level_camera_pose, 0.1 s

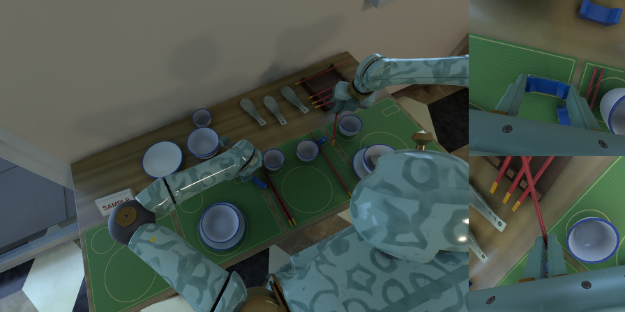R 291 696 504, -16 97 17, 96 19 -21, 5. L -46 746 309, -10 97 22, 91 0 41, 52. Base. Camera 784, -8 89 44, 100 9 0
R573674376484597517596519479005 L488686327490597522591500541052 B500500500

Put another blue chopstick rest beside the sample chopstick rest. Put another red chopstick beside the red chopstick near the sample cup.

R572674366487598512599514494000 L489690325490597522592500540043
